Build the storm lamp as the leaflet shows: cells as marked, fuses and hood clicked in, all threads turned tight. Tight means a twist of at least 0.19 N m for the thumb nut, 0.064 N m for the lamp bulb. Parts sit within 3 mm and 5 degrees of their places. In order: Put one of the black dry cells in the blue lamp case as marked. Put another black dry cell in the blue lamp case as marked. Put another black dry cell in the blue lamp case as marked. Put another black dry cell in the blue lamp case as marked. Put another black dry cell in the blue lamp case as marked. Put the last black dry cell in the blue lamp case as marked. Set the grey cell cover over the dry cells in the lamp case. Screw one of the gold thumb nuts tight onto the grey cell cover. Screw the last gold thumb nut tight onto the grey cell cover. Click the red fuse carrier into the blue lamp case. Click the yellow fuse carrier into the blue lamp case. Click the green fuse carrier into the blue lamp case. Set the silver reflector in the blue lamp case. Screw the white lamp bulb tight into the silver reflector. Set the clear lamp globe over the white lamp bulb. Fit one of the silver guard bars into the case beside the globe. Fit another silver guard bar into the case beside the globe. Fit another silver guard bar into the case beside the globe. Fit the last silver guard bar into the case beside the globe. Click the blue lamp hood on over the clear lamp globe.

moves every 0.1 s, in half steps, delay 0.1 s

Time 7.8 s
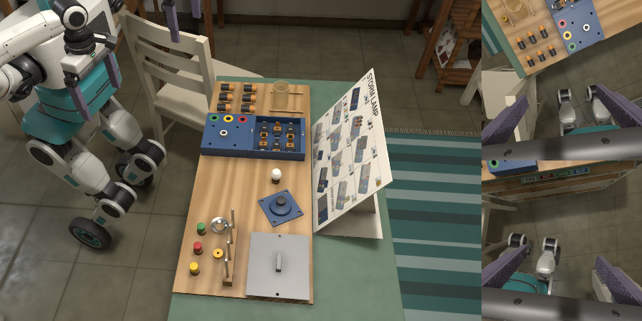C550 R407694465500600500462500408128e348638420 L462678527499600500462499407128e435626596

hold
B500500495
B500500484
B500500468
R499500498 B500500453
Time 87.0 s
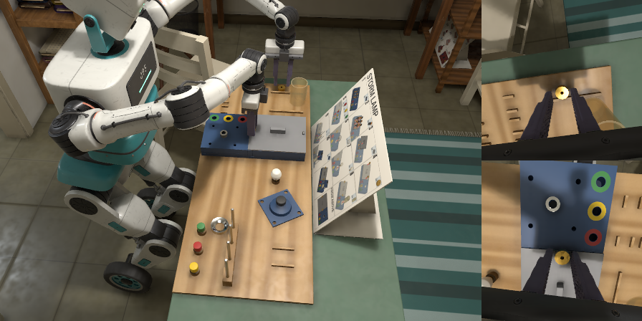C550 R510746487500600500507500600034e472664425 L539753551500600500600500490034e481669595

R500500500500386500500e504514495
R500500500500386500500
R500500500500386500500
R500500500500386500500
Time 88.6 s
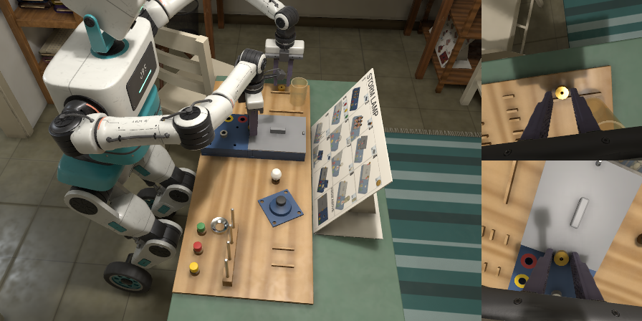C550 R510746487500600500522500402034e475676421 L539753551500600500600500490034e481669595

R500500500500434500500
hold
hold
R500500500500500500500
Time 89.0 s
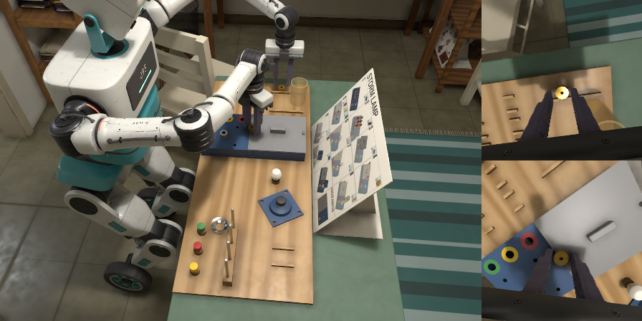C550 R510746488500600500567500425034e475677421 L539753551500600500600500490034e481669595

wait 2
R500500500500504500483
R500500500500514500500
R500500500500552500500
R500500500500592500500
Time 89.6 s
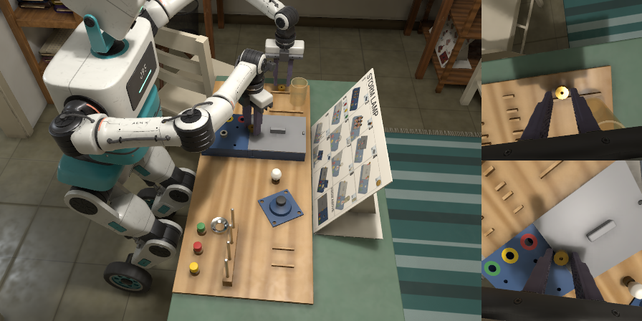C550 R510746488500600500565500424034e475677421 L539753551500600500600500490034e481669595

R500500500500610500500e499484506
R502500499500614500500
R500500500500614500500
R500500500500614500500
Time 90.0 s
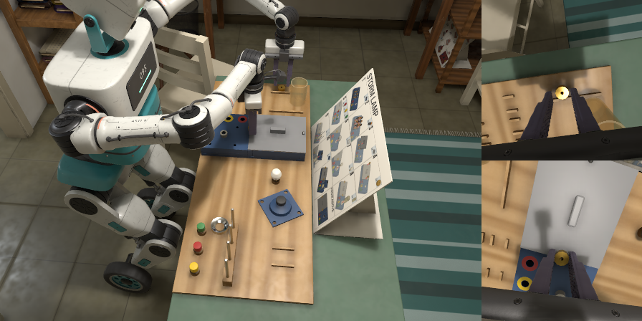C550 R510746488500600500492500400025e475675421 L539753551500600500600500490034e481669595

R500500500500614500500
R500500500500614500500
R500500500500614500500
R500500500500614500500e496482505
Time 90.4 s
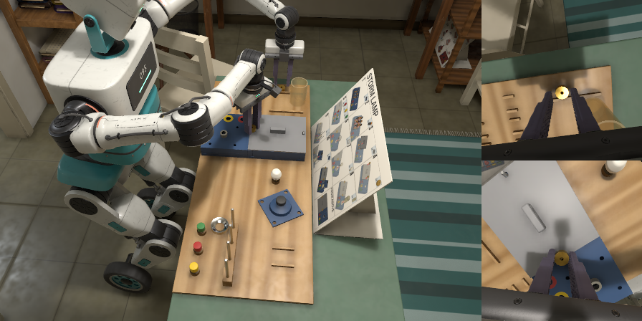C550 R510746487500600500420500441025e474673422 L539752551500600500600500490034e481669595

R500500500500614500500
R501500502500614500500
R503500500500614500500
R503500500500614500500
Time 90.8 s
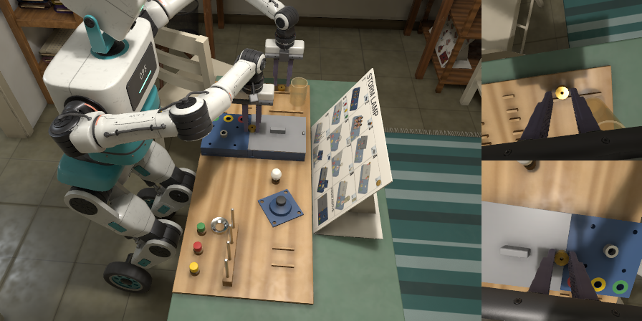C550 R510746487500600500402500522025e474669423 L539752551500600500600500490034e481669595

R503500500502614499500
R503500500502614499500
R503500500500614500500e495478506
R503500500500614500500
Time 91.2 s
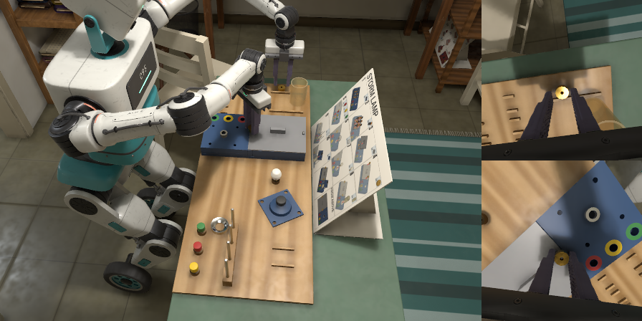C550 R510746488500600500453500588025e473667424 L539752551500600500600500490034e481669595

R503500500499614498500
R504500499499614498500
R503500498499614498500
R503500498499614498500
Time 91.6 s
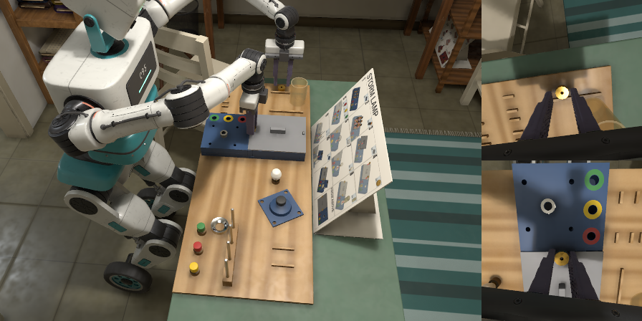C550 R510746488499600500536500593025e472662425 L539753551500600500600500490034e481669595

R503500498499614498500
R503500498500614500500e490474517
R503500498498614501500
R503500498497608500500
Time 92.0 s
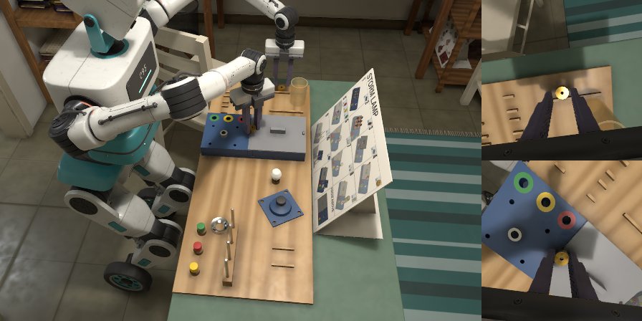C550 R510746488500600501594500534025e470657428 L539753551500600500600500490034e481669595

R503500498499568498500
hold
hold
hold
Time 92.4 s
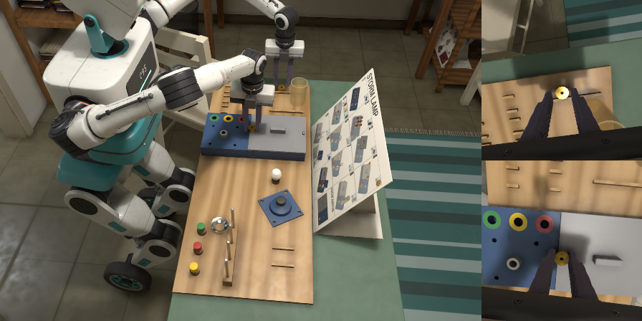C550 R510746488500600501599500483025e469654430 L539752551500600500600500490034e481669595

R500500497500496500510
R500500497500486500509
R500500497499448498500
R502500499499406498500
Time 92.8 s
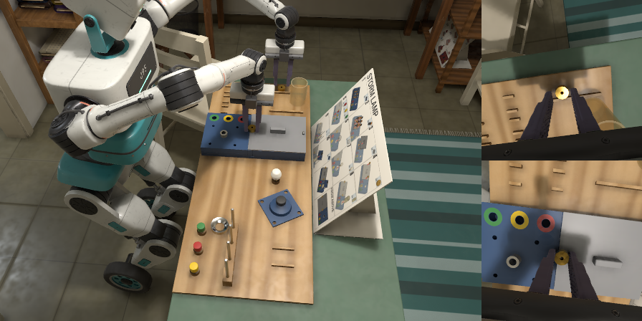C550 R510746488500600501599500487025e469654430 L539752551500600500600500490034e481669595

R500502500500388500500
R500500500500386500500
R500500500500386500500
R500500500500386500500
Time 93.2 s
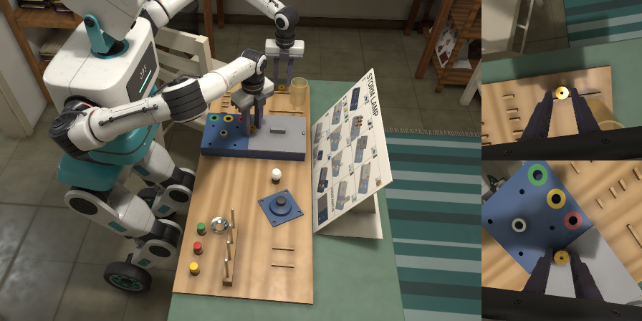C550 R510746487500600500580500560034e471659427 L539753551500600500600500490034e481669595

R500500500500386500500
R500500500500386500500
R500500500500386500500
R500500500500386500500
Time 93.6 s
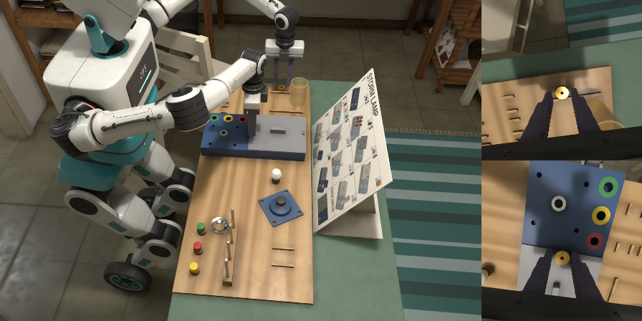C550 R510746487500600500496500600034e472664425 L539753551500600500600500490034e481669595

R500502500500386500500
R500500500500388500500e502510496
R500500500500388500500
R500500500500386500500
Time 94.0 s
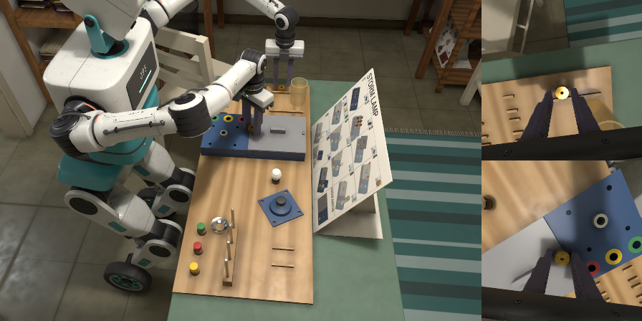C550 R510746487500600500422500563034e473668423 L539753551500600500600500490034e481669595

R500500500500386500500
R500500500500386500500
R500500500500386500500
R500502500500386500500
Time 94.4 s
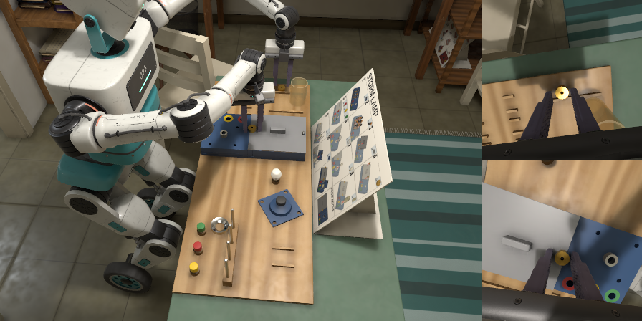C550 R510746487500600500402500482034e474671422 L539752551500600500600500490034e481669595

R500500500500386500500
R500500500500386500500
R498500501498386501500
R500500500500386500500
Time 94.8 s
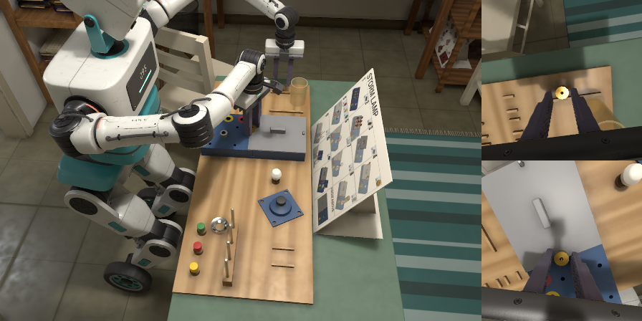C550 R510747487500600500449500414034e475674421 L539752551500600500600500490034e481669595

R501500502500386500500e501504502
R500502500500386500500
R500500500500386500500
R499500498500394500500
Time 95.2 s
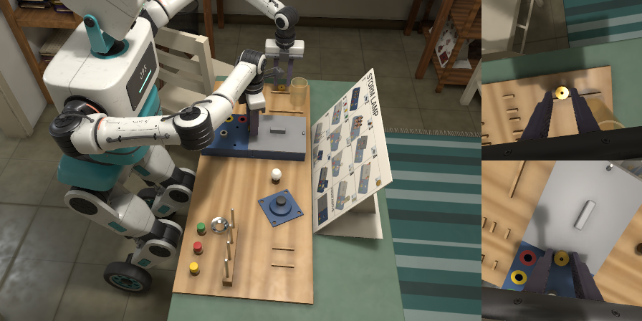C550 R510747488500600501532501405034e475676421 L539752551500600500600500490034e481669595

R500500500500434500500
R500500500
hold
R500500500499500498500
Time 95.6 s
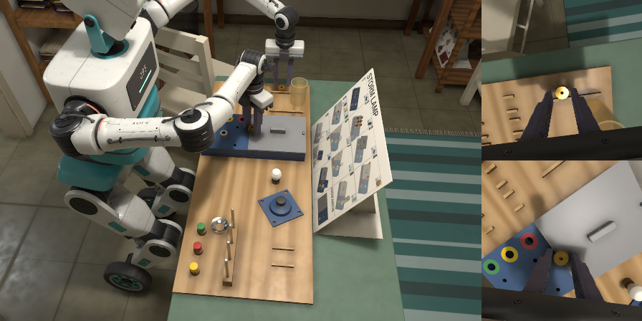C550 R510746488500600501567501426034e475677421 L539753551500600500600500490034e481669595

hold
R500500500500500500500
R500500500500500500484
R500500500500504500500
R500500500500514500500
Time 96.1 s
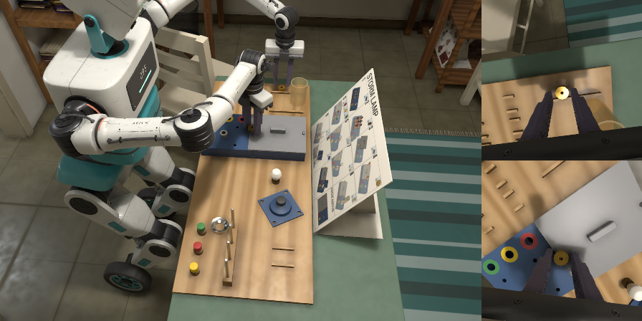C550 R510746488500600500567500426034e475677421 L539753551500600500600500490034e481669595

R500500500500552500500
R500500500500592500500
R502500499500610500500
R502500499500614500500
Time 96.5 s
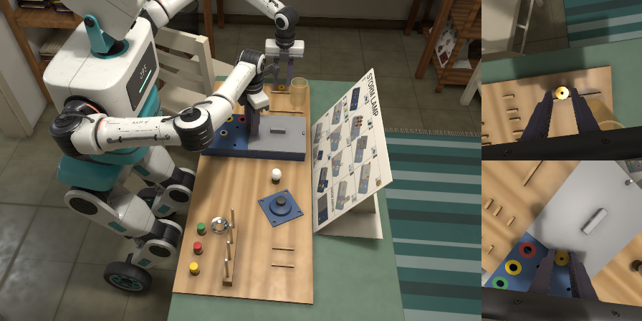C550 R510747488500600500535500406025e475676421 L539753551500600500600500490034e481669595

R502500499500614500492e498484504
R502500499500614500500
R502500499500614500500
R502500499500614500500
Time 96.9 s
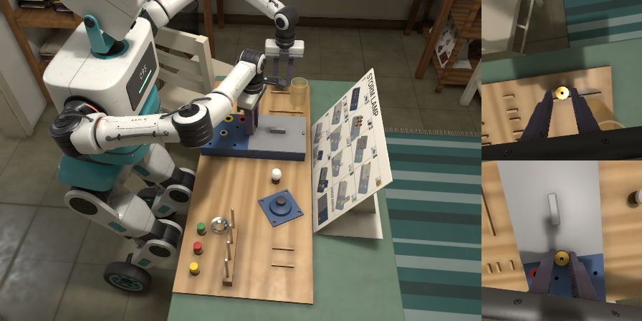C550 R510747488500600500452500412025e474674422 L539753551500600500600500490034e481669595

R502500499500614500500
R502500499500614500500
R502500499500614500500
R502500499500614500500e496480505
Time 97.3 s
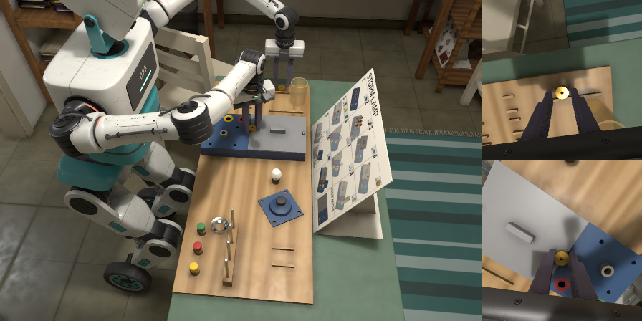C550 R510747488500600500402500479025e474672422 L539752551500600500600500490034e481669595

R502500499500614500500
R502500499500614500500
R502500499500614500500
R502500499500614500500
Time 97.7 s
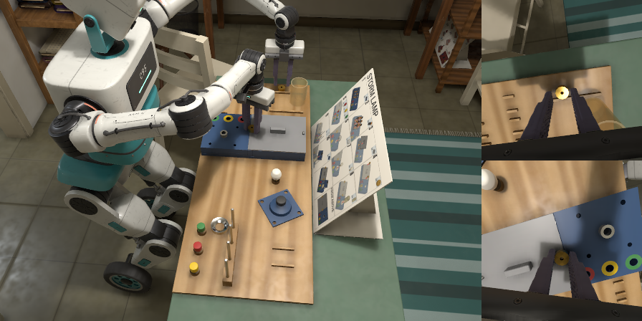C550 R510747488500600500420500560025e473668423 L539752551500600500600500490034e481669595

R502500499500614500500
R502500499500614500500
R502500499500614500500
R502500499500614500500e494476512
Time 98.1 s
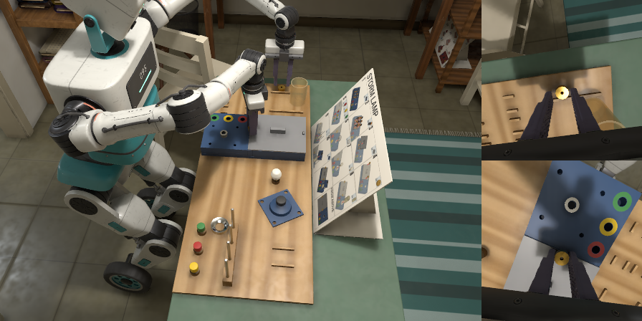C550 R510747488500600500493500600025e473665424 L539753551500600500600500490034e481669595

R502500499500614500500
R502500499499614498500
R502500499497614500500
R502500499498614501500
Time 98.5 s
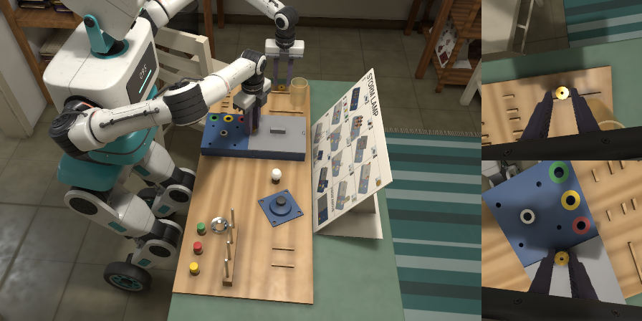C550 R510747488500600501571500571025e471660426 L539752551500600500600500490034e481669595

R502500499500614500500
R502500499500606500500
R502500499500566500500
R502500499500524500500
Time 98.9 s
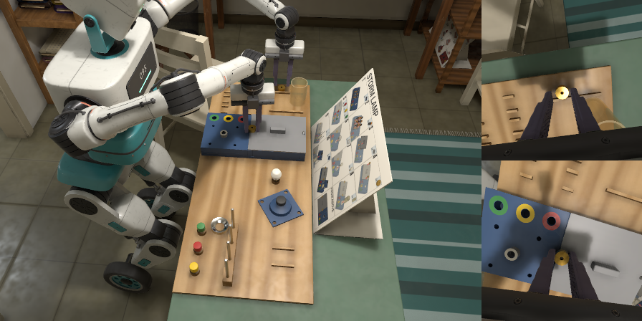C550 R510747488500600501600500495025e469656429 L539752551500600500600500490034e481669595

hold
hold
R502500499498496501510
R502500499500486500509
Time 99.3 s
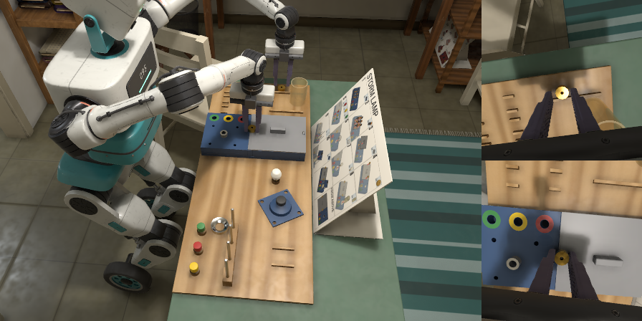C550 R510747488500600501599500484025e469655429 L539752551500600500600500490034e481669595

R502500499500446500500
R502500499500406500500
R500500500500388500500
R500500500500386500500
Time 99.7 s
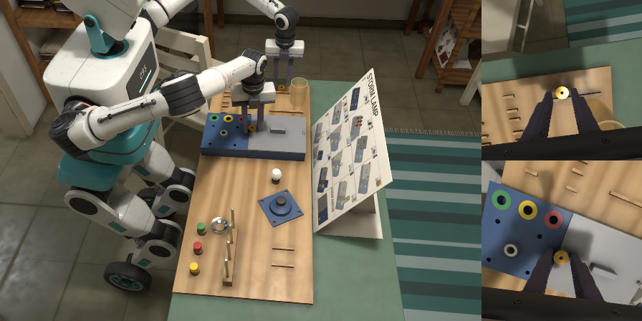C550 R511747488500600500599500511034e470658428 L539752551500600500600500490034e481669595

R498500501500386500500
R500500500500386500500
R500500500500386500500
R500500500500386500500e504514492
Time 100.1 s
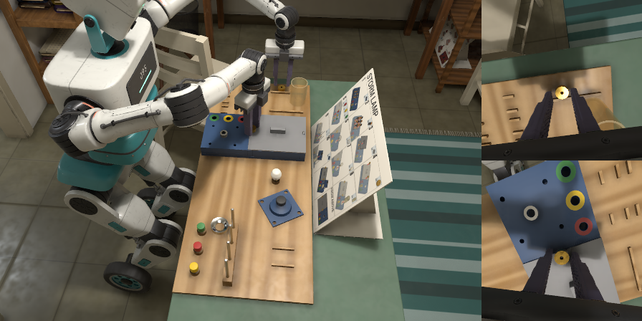C550 R510747488500600500547500588034e472663426 L539753551500600500600500490034e481669595

R500500500502386499500
R500502500500386500500
R500502500500386500500
R500500500500386500500
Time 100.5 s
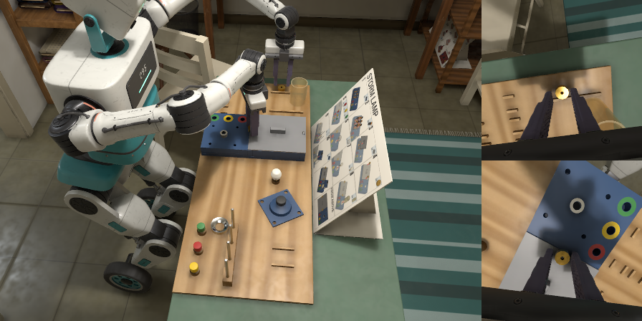C550 R510747487500600500464500593034e473666424 L539752551500600500600500490034e481669595

R500500500500386500500
R500500500500386500500
R500500500500386500500
R500500500500386500500
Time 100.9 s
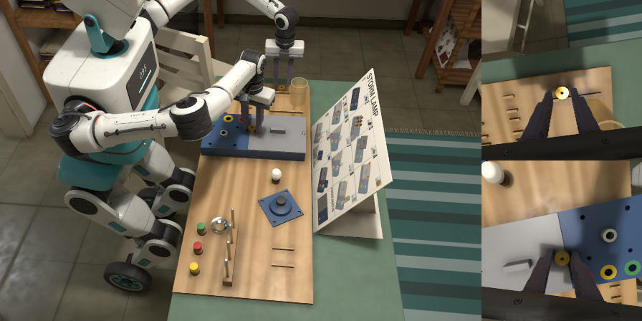C550 R510747487500600500406500534034e474670423 L539753551500600500600500490034e481669595

R500500500500386500500
R500500500500386500500e502508499
R500500500500386500500
R500500500498386501500
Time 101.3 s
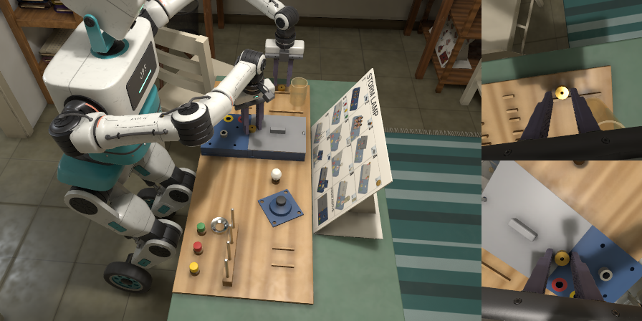C550 R510747487501600500408501460034e474673422 L539753551500600500600500490034e481669595

R500500500498386501500
R500500500500386500500
R500500500500386500500
R500502500500386500500
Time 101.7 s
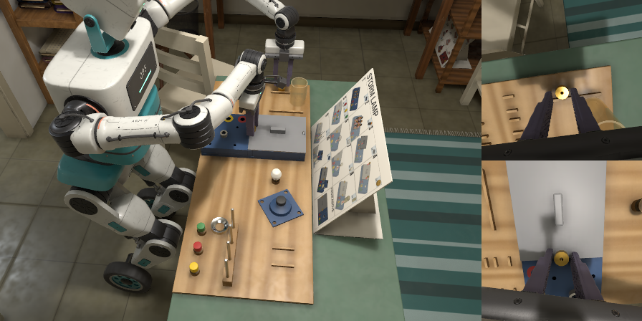C550 R511747487500600500481500402034e475675421 L539753551500600500600500490034e481669595

R501500502500386500500
R500500500500394500500
R500500500500434500500
R500500500500476500500
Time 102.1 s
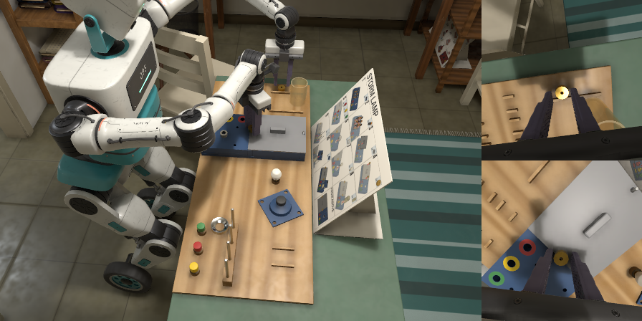C550 R511747488500600500560500420034e475678421 L539752551500600500600500490034e481669595

hold
hold
R500500500500504500483
R500500500500514500500
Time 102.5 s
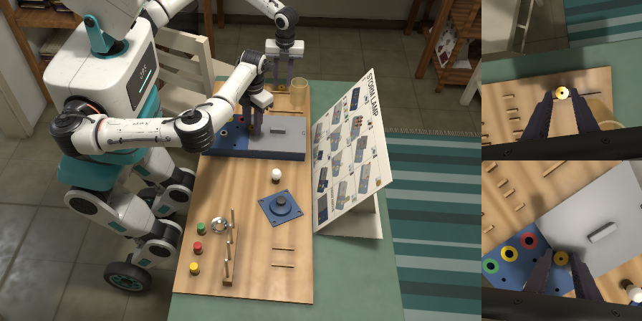C550 R510747488500600500568500427034e475678421 L539753551500600500600500490034e481669595

R500500500500552500500e498488501
R500500500500592500500
R500500497500612500500
R500500497500614500500
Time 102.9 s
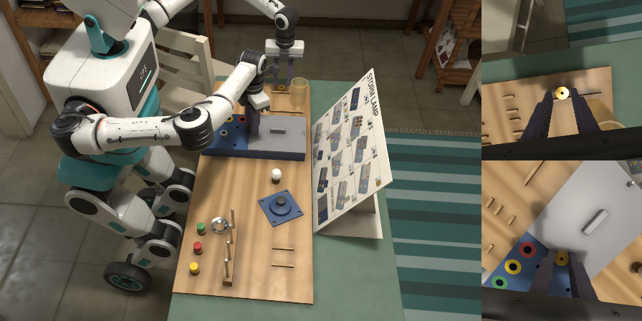C550 R510747488500600501536501407024e475676421 L539753551500600500600500490034e481669595

R500500500498614501500
R500500500498616501500
R500500500500616500500
R500500500500614500500
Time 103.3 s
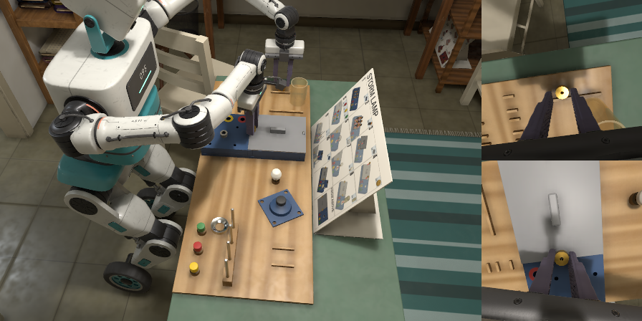C550 R510747488500600500453500412024e475675421 L539752551500600500600500490034e481669595

R500500500500614500504
R500500500500614500500e499482508
R500500500500614500500
R501500502500614500500
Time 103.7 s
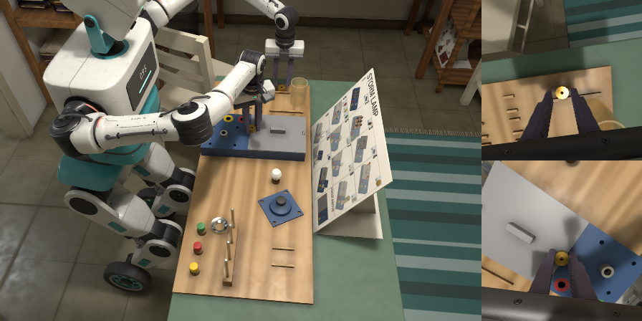C550 R510747487500600500402500478024e474672422 L539752551500600500600500490034e481669595

R501500502500614500500
R503500500500614500500
R503500500500616500500
R503500500500616500500
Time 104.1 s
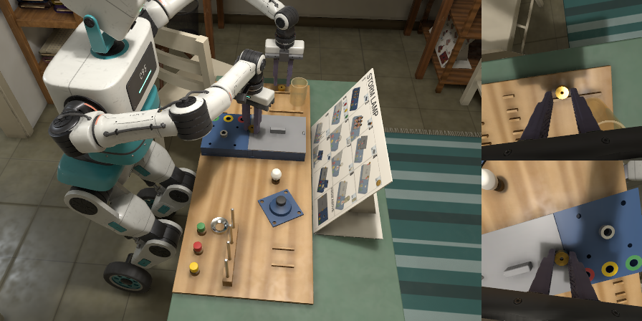C550 R510747487500600500414500551024e474669423 L539752551500600500600500490034e481669595

R503500500500614500500e495480506
R503500500500614500500
R503500500500614500500
R504500499500614500500
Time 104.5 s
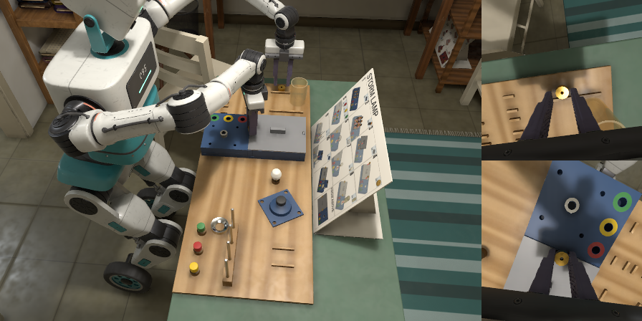C550 R510747488500600500482500598024e473665424 L539752551500600500600500490034e481669595

R504500499500616500500
R503500498499616498500
R503500498499614498500e491472514
R503500498499614498500
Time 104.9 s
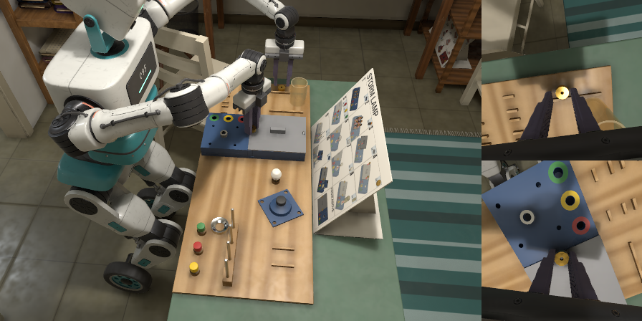C550 R510747488500600501571500570024e472661426 L539752551500600500600500490034e481669595

R503500498497614500500
R503500498498608501500
R502500496500568500500
hold
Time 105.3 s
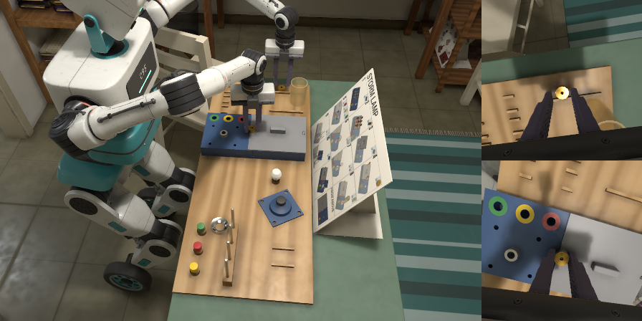C550 R510747488500600501600500494024e470656429 L539752551500600500600500490034e481669595

hold
hold
R500500497500496500510
R500500497500486500500
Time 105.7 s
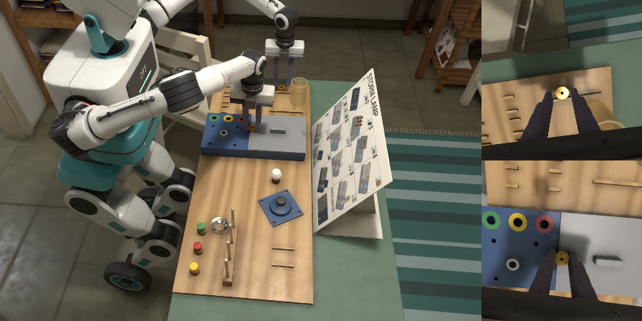C550 R510747488500600501599500483024e469655429 L539753551500600500600500490034e481669595

R500500497500448500500
R500500497500406500500
R500500497500388500500
R500500500500386500500
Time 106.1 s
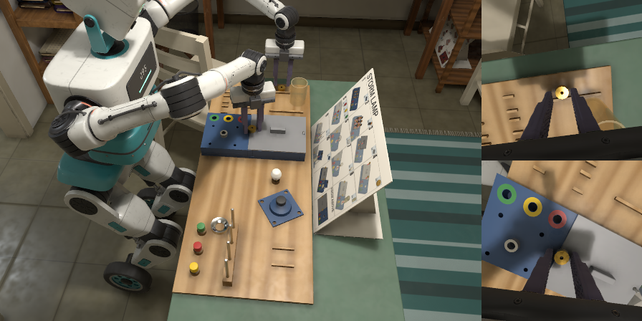C550 R510747487500600500598500521034e470658428 L539752551500600500600500490034e481669595

R500500500499386498500
R500500500500386500500
R500502500500386500500
R500502500500386500500
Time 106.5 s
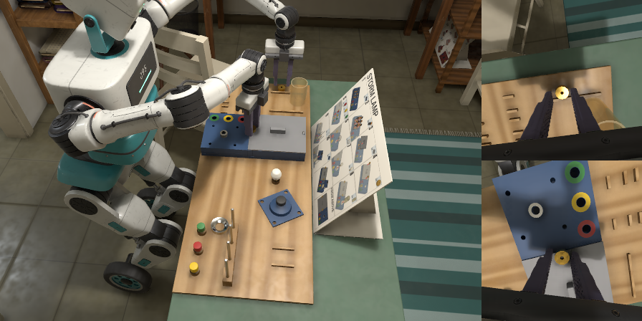C550 R510747487500600500538500592034e472663425 L539752551500600500600500490034e481669595

R500500500500384500500
R500500500500384500500
R500500500500386500500
R500500500500386500500e502510496
